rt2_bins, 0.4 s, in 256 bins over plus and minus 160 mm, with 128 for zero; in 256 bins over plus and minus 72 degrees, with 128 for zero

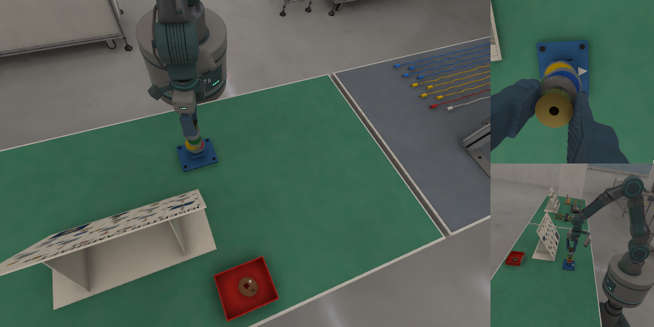R 413 -216 168, -1 -1 -100, -79 61 0, 32. Base. Camera 828 -401 746, -33 34 -88, 62 78 7

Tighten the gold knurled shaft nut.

0 139 132 128 128 128 37 191 128 128 128
